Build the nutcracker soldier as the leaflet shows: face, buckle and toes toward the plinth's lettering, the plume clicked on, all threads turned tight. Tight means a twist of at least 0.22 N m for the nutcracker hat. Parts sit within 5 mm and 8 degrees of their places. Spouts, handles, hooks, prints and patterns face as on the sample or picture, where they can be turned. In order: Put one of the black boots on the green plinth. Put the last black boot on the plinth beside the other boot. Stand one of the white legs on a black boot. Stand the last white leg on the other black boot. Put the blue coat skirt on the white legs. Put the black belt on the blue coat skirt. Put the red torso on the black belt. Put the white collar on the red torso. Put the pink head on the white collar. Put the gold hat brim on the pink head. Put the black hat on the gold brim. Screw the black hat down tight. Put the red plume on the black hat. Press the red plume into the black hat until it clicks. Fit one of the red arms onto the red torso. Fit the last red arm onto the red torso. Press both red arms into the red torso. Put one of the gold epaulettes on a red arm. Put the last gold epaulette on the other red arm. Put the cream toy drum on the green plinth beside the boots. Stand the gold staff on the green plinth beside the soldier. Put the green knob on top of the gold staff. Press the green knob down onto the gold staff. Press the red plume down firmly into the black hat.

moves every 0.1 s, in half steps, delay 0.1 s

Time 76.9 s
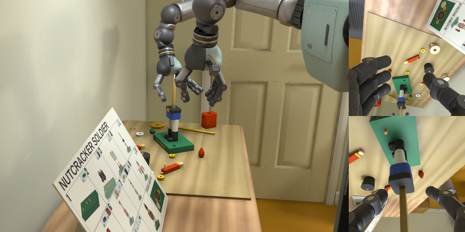C519 R500607609516587454597495524054t500463645i523602629m500535647r477601631e553520674 L516578505496597524401500483045t500533645i523470646m500470646r477470646e577494441

R554514569523556492500e561506557
R564532567522558494500
R564538560521556496500
R564542560519556495500
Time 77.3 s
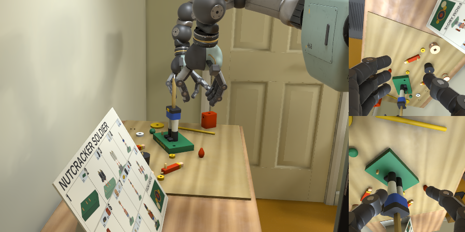C519 R511611624504594465598489481054t500463645i523602629m500535647r477601631e567521687 L516578505496597524401500483045t500533645i523470646m500470646r477470646e577494441

R565544558517558496500
R563544558515558500500
R563542558513558501500
R560538554509552504500
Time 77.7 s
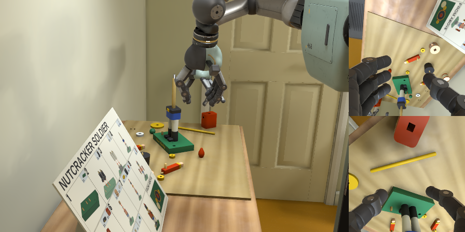C519 R524621637493597478580493441054t500463645i523602629m500535647r477601631e582528697 L516578505496597524401500483045t500533645i523470646m500470646r477470646e577494441

R556536548509548504500
R544528539507540503500
R534520529505530504500
R521512517503518503500
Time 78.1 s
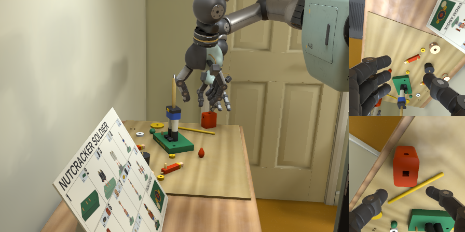C519 R534628648484598488556499417054t500463645i523602629m500535647r477601631e597534702 L516578505496597524401500483045t500533645i523470646m500470646r477470646e577494441

R511508509502510501500
R506502502
R503498499500502500500
R503498499
